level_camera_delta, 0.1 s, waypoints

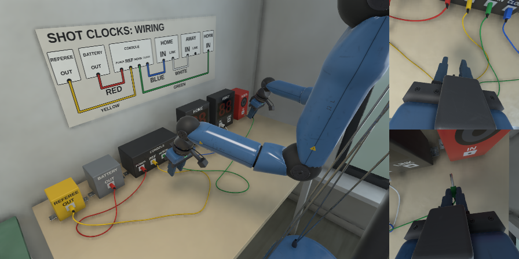R 319 576 1175, -26 93 27, 71 0 71, 13. L -86 529 640, -26 93 27, 71 0 70, 31. Base. Camera 640, -1 49 87, 100 3 0

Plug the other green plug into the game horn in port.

R519507532500501500494 L500500500499500500500 B500500500
